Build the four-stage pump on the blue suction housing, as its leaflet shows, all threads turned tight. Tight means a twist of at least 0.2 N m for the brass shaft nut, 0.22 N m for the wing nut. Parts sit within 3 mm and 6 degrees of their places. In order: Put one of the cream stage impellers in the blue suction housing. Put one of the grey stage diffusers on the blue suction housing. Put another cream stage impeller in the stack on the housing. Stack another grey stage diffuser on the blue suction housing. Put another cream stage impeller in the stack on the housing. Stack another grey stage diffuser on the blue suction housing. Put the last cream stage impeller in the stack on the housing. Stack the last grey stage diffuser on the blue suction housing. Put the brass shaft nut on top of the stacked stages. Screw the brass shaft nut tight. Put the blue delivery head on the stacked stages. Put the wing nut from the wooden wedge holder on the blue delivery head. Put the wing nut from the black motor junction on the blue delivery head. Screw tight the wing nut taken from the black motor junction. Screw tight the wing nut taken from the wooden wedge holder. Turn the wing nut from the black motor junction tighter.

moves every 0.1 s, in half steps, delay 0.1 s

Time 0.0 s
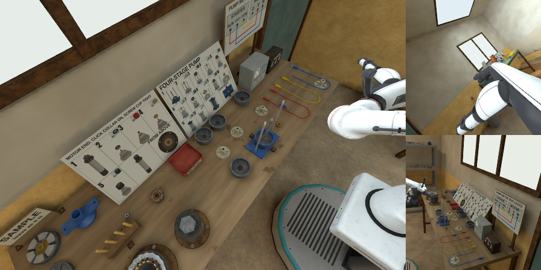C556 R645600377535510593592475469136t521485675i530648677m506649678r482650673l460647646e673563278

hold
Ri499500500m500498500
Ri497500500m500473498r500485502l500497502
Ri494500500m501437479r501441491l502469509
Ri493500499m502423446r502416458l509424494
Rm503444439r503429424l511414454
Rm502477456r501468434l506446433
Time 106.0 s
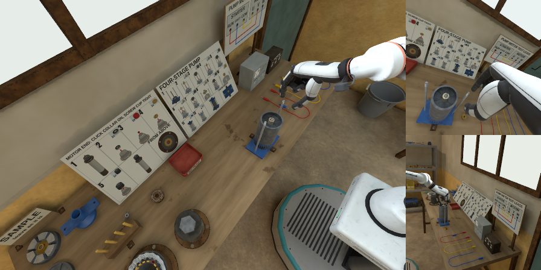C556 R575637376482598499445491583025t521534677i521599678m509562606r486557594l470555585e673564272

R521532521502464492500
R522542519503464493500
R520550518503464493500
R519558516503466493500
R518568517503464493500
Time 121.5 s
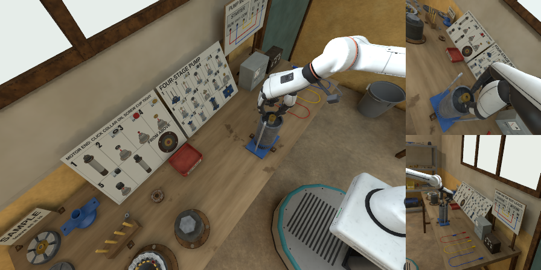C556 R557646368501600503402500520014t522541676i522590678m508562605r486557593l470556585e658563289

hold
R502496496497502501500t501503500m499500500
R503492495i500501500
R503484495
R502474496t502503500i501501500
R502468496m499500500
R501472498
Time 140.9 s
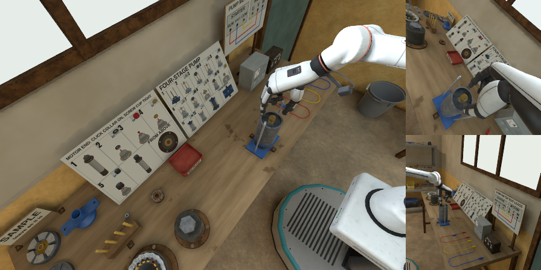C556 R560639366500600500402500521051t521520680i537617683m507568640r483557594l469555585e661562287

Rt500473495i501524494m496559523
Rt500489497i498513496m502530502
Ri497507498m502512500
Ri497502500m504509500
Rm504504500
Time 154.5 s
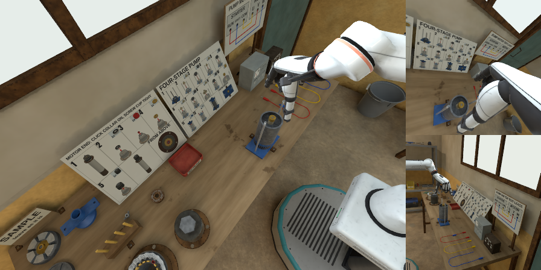C556 R556620362500600500481500598095t521487676i523645677m508561612r486557594l469556585e660562285

Rm501500495
hold
Rm500501497
hold
B501503500
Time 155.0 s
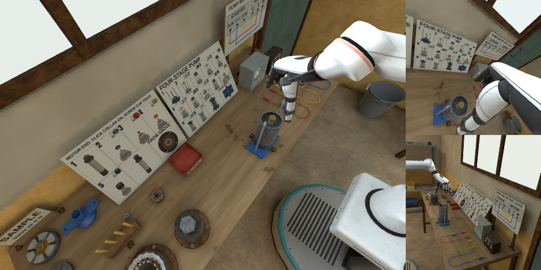C556 R556620362500600500481500598097t521485675i521644678m509562606r486557594l469556585e660562285

B502510500
B504519500
B505527500
B507534500
B508542500
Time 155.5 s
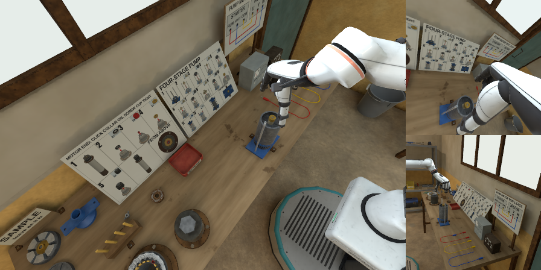C556 R549620357500600500481500598097t521485675i521644678m509562606r486557594l469556585e655562280

B510548500
B511554500
B512558499
B513563499
B513566500
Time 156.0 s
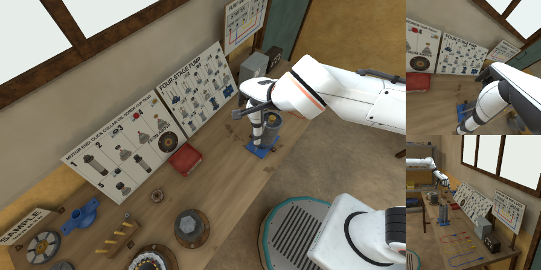C556 R526620339500600500481500598097t521485675i521644678m509562606r486557594l469556585e633562264

B513568500
B514569500
B514569500
B514568500
B513566499
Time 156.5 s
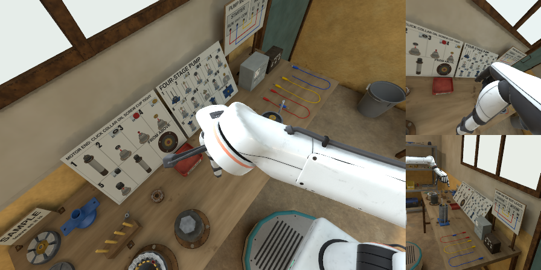C556 R496620316500600500481500598097t521485675i521644678m509562606r486557594l469556585e603562241

B513562499
R504498502 B512558500
B511553500
B509548500
B508541500
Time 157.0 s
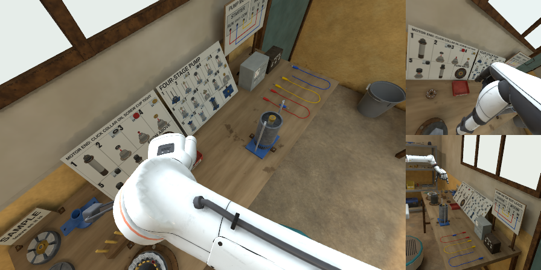C556 R470620297500600500482500598097t521485675i521644678m509562606r486557594l469556585e576562221

B507533500
B506526500
B504519500
B502510500
hold
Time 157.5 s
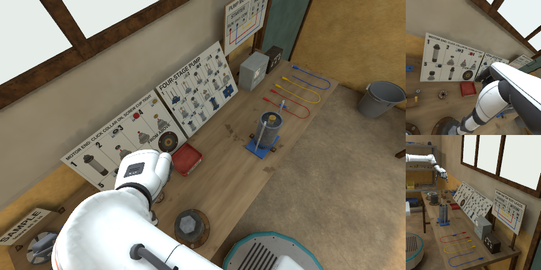C556 R457620288501600500482500598097t521485675i521644678m509562606r486557594l469556585e562562211

hold
hold
hold
hold
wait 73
R479496497501504503500t500509501i500498500
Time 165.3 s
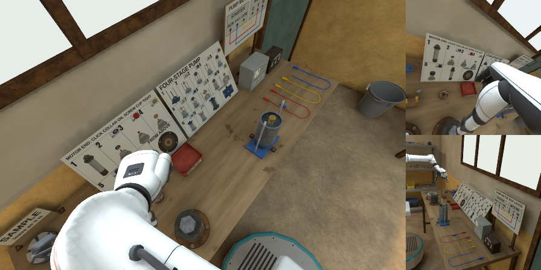C556 R457620288500600500481500598097t521485675i521644678m509562606r486557594l469556585e561562210

R454494494499508506500t500514501i500492500
R429494491500510509500t500516501i500491500
R414494491501512512500t500514500i500492499
R405494487500514513500t500514500i500492499
R402494488500514515500t500514500i500489500
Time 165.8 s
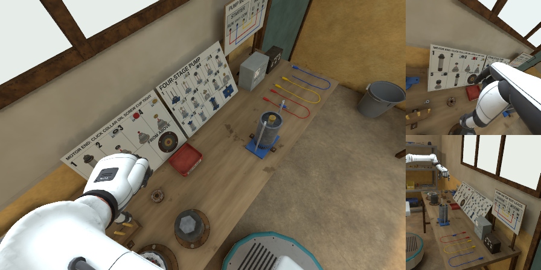C556 R440619286493600501491499600071t521504676i521632678m509562606r486557594l469556585e551564214

R405496487500514515500t500513500i500488500
R405498487501514516500t500511500i500488500
R407502487502514514500t500510500i500488500
R407508487502514514500t500508500i500488500
R408526488501514516500t500502500i500496500m500500499l501500499
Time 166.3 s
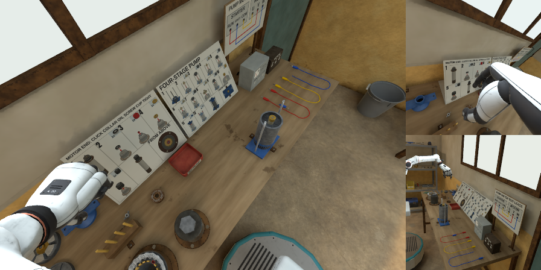C556 R413619283482598504505497600043t521523676i521613678m509562606r486557594l469556585e529570219

R415542489503512517500t501513498i501486498m500500496r500501497l501500497
R427560490504512515500t500501500i500497500m500500501r500501500l501500500
R441574490503510512500t500507499i500491499m500500499r500500499l500500499
R451584492502510510500t499495501i499504501m500500502r500500502l500500501
R458586496504510511500m500500501l500500501
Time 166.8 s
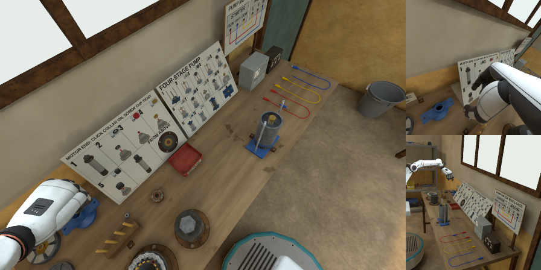C556 R391634280472596509517496598030t522531676i522602677m509562604r486557593l470556584e511581220

R459590494504508511500t500496501r500500501
R460590492502508510500
R460586495502508510500
R460582495502508510500
R468568494503508508500
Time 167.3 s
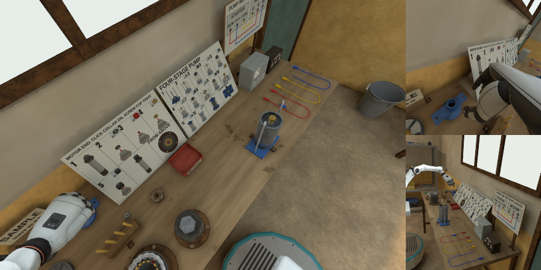C556 R379658279465593514526495596036t521527677i521606678m509562605r486557594l470556585e500591219

R478548494502506505500
R492524498
R499506502501500503500
hold
hold
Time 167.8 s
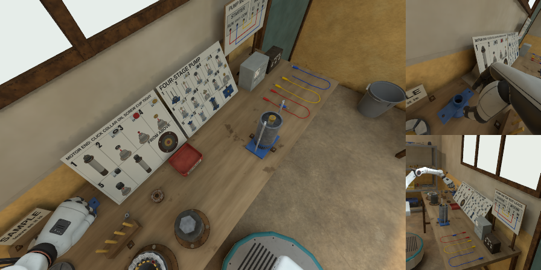C556 R374668278463591517530495595036t521527677i521606678m509562605r486557594l470556585e495598219

hold
hold
R504496500
R504494500
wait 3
R489508506
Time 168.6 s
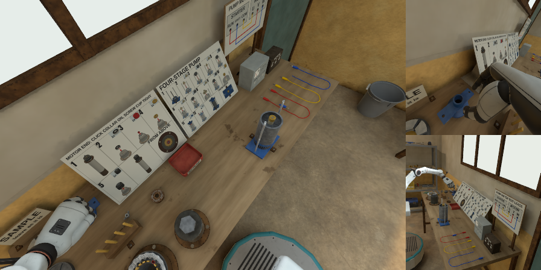C556 R375667278462591517530495595036t521527677i521606678m509562605r486557594l470556585e495597219

R473518512
R462532515
R461534517499500502500
R470538512
R483536508t500504500i500497500
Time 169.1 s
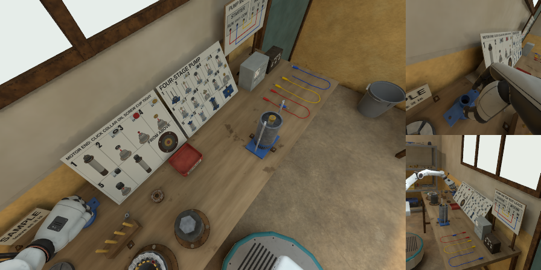C556 R367674281463592516530495595036t521527677i521606678m509562605r486557594l470556585e487609221

R495534502t500510500i500491500
R499530502t500513500i500488500
R500518500t500512500i500487500
R503504499t500511500i501487500
Rt500504498i501493498m500500499r500500499l500500499
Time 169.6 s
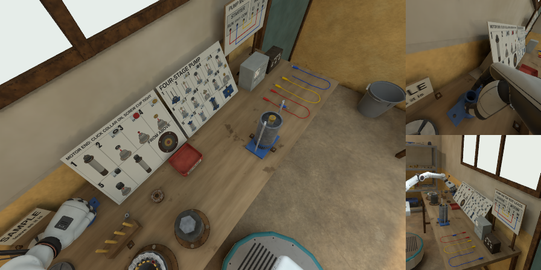C556 R364683282462591516530495595021t521537677i521597679m509562605r486557594l470556585e485615222

Rt502516495i503482494m500500496r500500496l500500497
Rt502527491i504472490m500499495l501500496
Rt502530491i504470490m500500495r500500496l501501496
Rt502531491i504469490m500500495r500500496l501501496
R503496499m500500495r500500496
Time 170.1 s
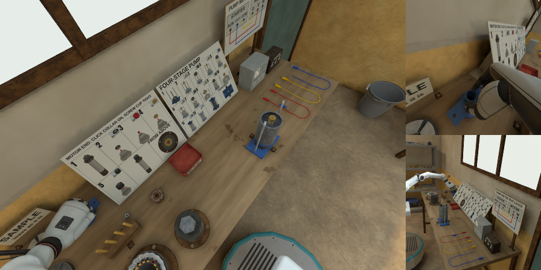C556 R364683282462591516530495595018t522538676i522595678m509561601r486557590l470556581e485615222

Rm500500496r500501496l501501497
Rm500500496r500501496l500501497
R503492499i505468489m500500496r500501496l500501497
R503470499m500500496r499501496l500501497
R504442500
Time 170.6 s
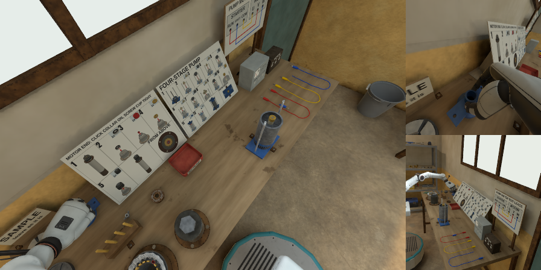C556 R364683282462591516530495595018t521539676i521595678m509562593r486558584l470558576e485615222

R504404502m500501497r499501497l500501498
R506382501
R509378500m500502498r500502498
R511382501
R514394498
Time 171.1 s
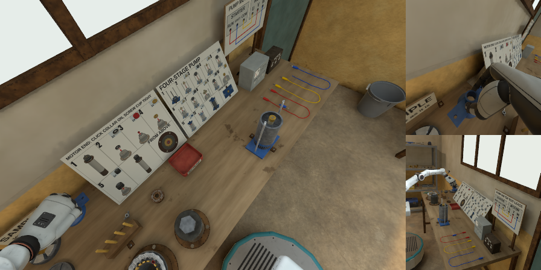C556 R364660282462591516530496595019t520539676i521595678m509563589r486559580l469559573e486613222

R520406496
R528408491
R539402487
R550398483
R558404485
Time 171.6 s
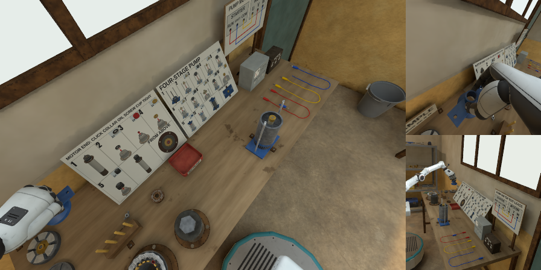C556 R369635280462591516530496595020t520539676i521595678m509564589r486560579l469559573e485613221

R564412490
R572426498
R578434508
R588446519
R595460529
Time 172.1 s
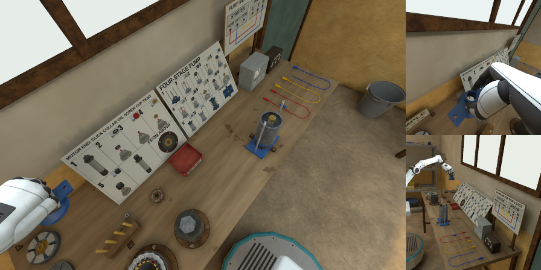C556 R385614279462591516530495595020t520538676i521595678m509564589r486560579l469559573e503587219

R599478539t505530490r499501500
R602486545
R605492549
R602492547
R602492547
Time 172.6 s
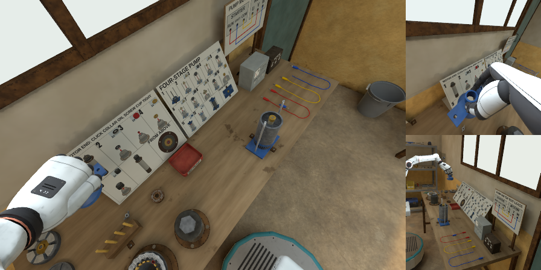C556 R411610289461591516529496596019t520539676i521595678m509564589r485561580l469559573e530570218

R602492547501502498500
R601494549
R601494549
R602492547
R602492547
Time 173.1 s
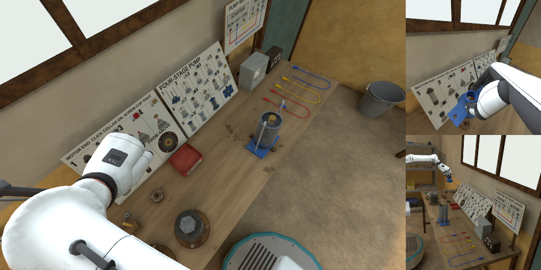C556 R438610303461591516529496595019t521539676i521595678m509564589r485561580l469559573e551564215

R569492532
R528494511501502498500
hold
R499494497
hold
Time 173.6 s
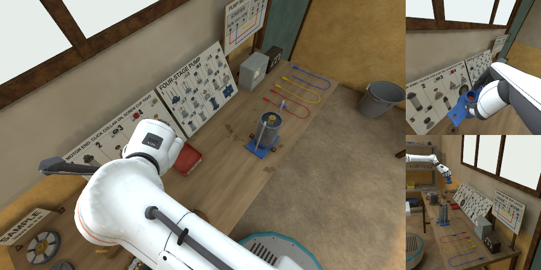C556 R452610309462591516530496595019t521539676i521595678m509564589r485561580l469559573e560563212

hold
R544492520500502500500
R585490540
R607490550
R605492549
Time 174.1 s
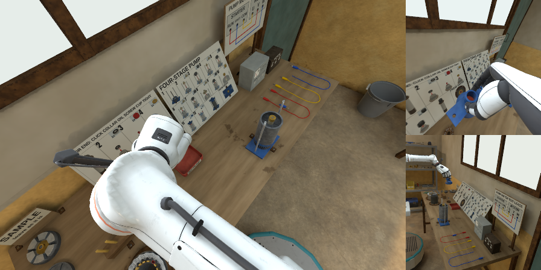C556 R460610314463591516531496595020t521538676i521594678m509564589r485561580l469559573e563562210

R603494550
R605494549503502499500
R604492546
R602492547
R603494548
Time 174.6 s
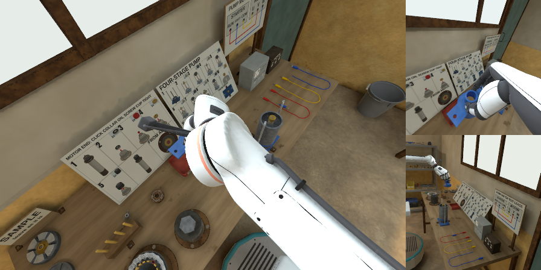C556 R487610327462591516530496595020t521538676i521594678m509564589r485561580l469559573e570563202

R602496547502502496500
R602494547
R602494547
R602494547
R602494547
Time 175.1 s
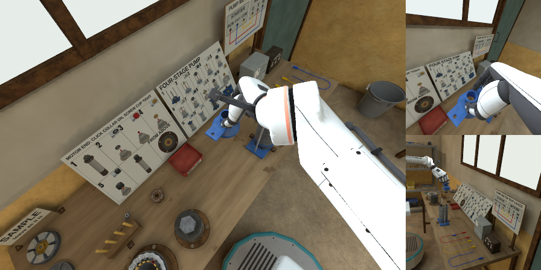C556 R514610340462591516530496595020t521538676i521594678m509564589r485561580l469559573e568563200

R600494546
R600494546501504498500
R600494546
R602496547
R598502546
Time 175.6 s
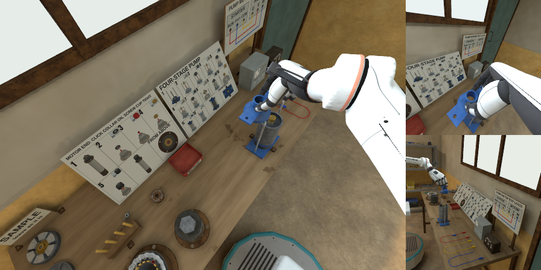C556 R541609353462591516531496595020t521538676i521594678m509564589r485561580l469559573e565562207

R589514541
R562546529
R529574513
R506574501
R500552496
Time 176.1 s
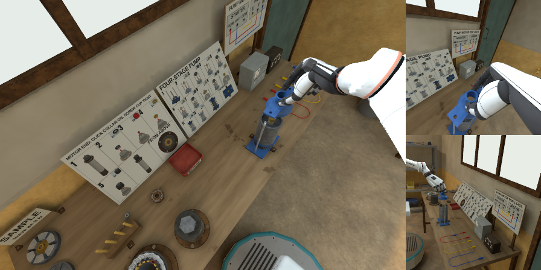C556 R560620363462591516531496595020t521538676i521594678m509564589r485561580l469559573e566563217

R498522495
hold
R499494497
hold
hold
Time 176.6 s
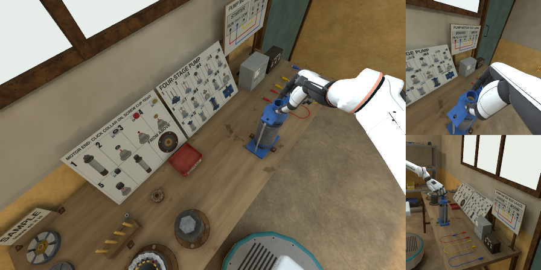C556 R560627363462591517532496595020t521538676i521594678m509564589r485561580l469559573e566563217

hold
R500494496
R498494495
hold
hold
hold
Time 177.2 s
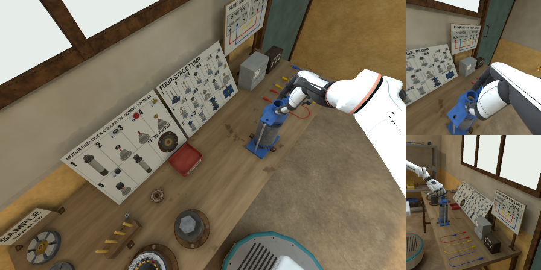C556 R560628363463591517532496595020t521538676i521594678m509564589r485561580l469559573e566563216

R499494497501500503500
R497496496500500504500
R498500495500500504500
R500504496
R499506497
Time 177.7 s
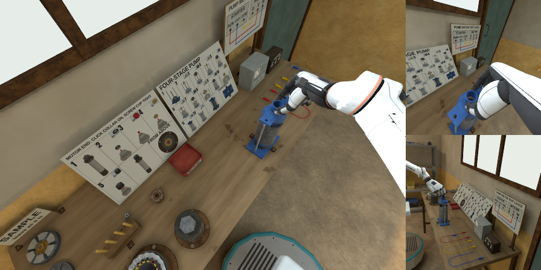C556 R559629362460590517532496595020t521538676i521594678m509564589r485561580l469559573e566563216

R499506497
R499506497
R502506496
R501510498
R501494498
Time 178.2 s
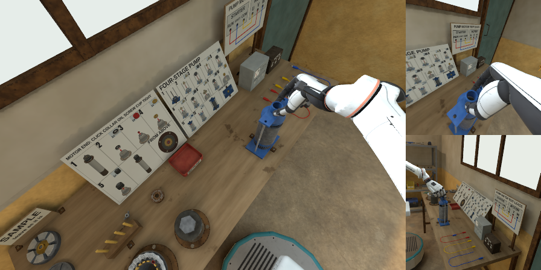C556 R559630362460590517532496595020t521538676i521594678m509564589r485561580l469559573e566563217

hold
hold
hold
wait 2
R499488497
R499482497
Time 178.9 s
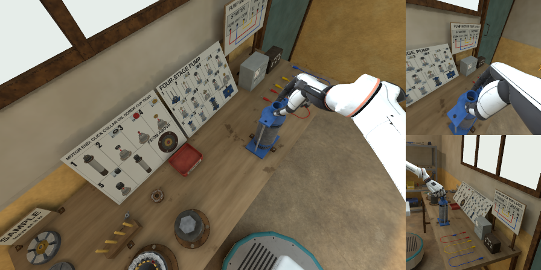C556 R559630362460590517532497595020t521538676i521594678m509564589r485561580l469559573e566563217

R501482498
R501488498
hold
hold
R502492496502500501500
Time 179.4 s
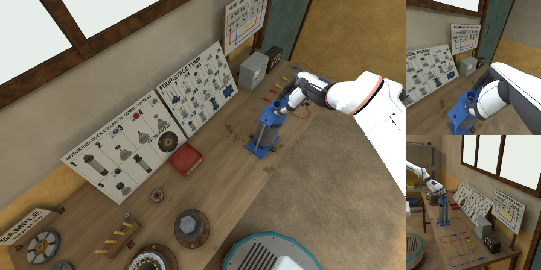C556 R559628362460590517532497595020t521538676i521594678m509564589r485561580l469559573e566563216

R503494495
R503496495504500502500
R502502496
R502504496
R501504498
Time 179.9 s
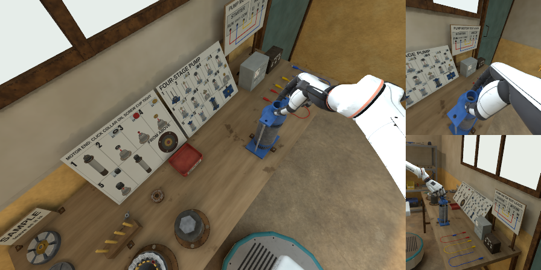C556 R560629362459590518532495595020t521538676i521594678m509564589r485561580l469559573e566563216

R501504498
R499506497
R499512497
R501494498
hold
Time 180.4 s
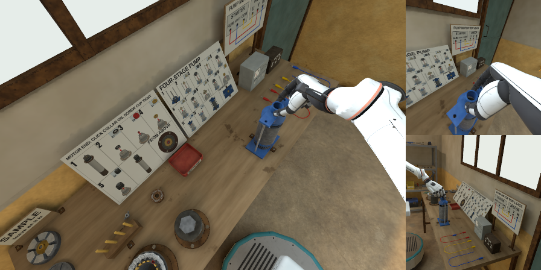C556 R560630362459589519532495595019t522538676i521594678m509564589r485561580l469559573e566562216

hold
hold
hold
hold
R499488497
R499482497
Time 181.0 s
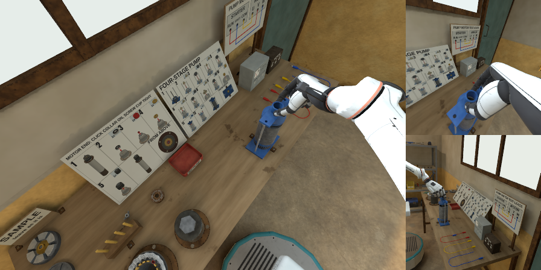C556 R560630362459590518532495595020t521538676i521594678m509564589r485561580l469559573e566563216

R499482497
hold
hold
hold
hold
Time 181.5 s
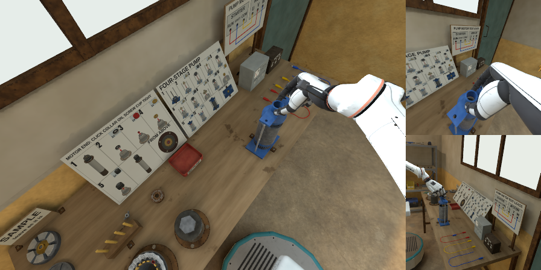C556 R560629362459590518532495595020t521538676i521594678m509564589r485561580l469559573e566563215

R503494495502500501500
R503496493
R503500495
R502504496
R499508497
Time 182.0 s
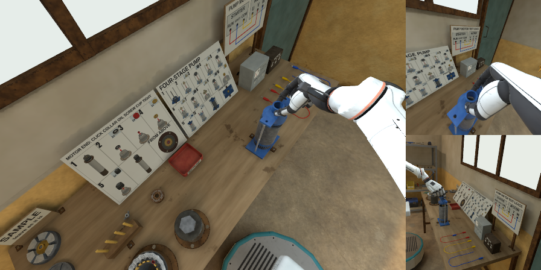C556 R560629362459589519532495595020t521538676i521594678m509564589r485561580l469559573e566563215

R499506497
R501508498
R501512498501500498500
R499494497500500500500
hold
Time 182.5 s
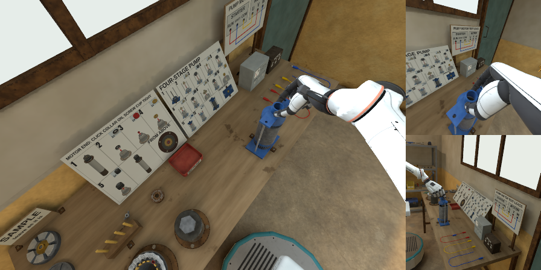C556 R560630361459589520532494595020t522538676i521594678m509564589r485561580l469559573e566562215

hold
hold
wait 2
R501486498
R501480498
R501482498
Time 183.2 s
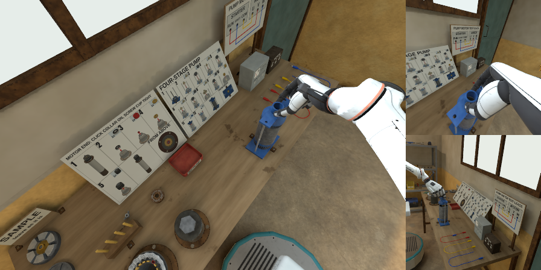C556 R560629361459589519532495595020t521538676i521594678m509564589r485561580l469559573e566563215

hold
hold
hold
R502492501
R502494501501500498500
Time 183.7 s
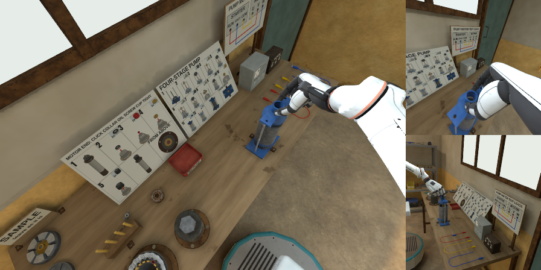C556 R560628362459589519532495595020t521538676i521594678m509564589r485561580l469559573e566563215

R502498501
R501502498
R501504498
R501506498
R501506498
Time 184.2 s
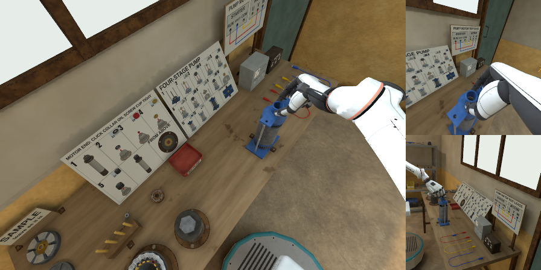C556 R560630362460589519532494595020t521538676i521594678m509564589r485561580l469559573e566563215

R502508496
R500512496
R501488498
hold
hold
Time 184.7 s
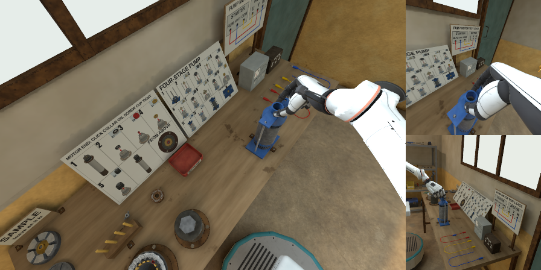C556 R560631362460589520532493595020t522538676i521594678m509564589r485561580l469559573e566563215

hold
hold
hold
R500484496
R500478496t502532490i505470490l500500499
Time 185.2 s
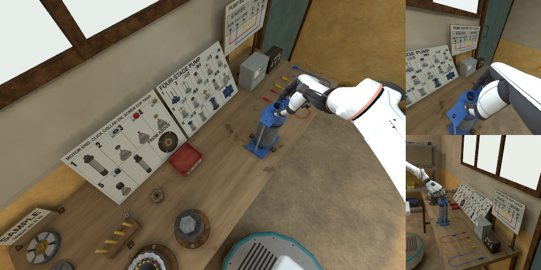C556 R560630362460590519532494595020t522538676i521594678m509564589r485561580l469559573e566563216

R502480496500500500500
R501488498
hold
hold
hold
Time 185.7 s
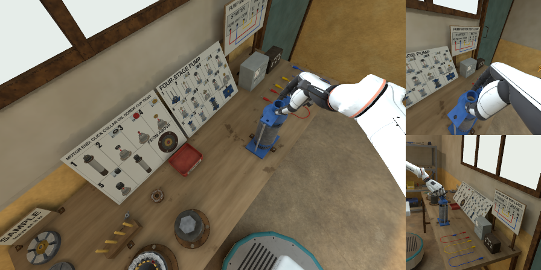C556 R560628362460590519532494595020t520538676i521594678m509564589r485561580l468559572e566563215

R502494496497502501500
R502494496494502499500
R501498498
R499504497
R499506497
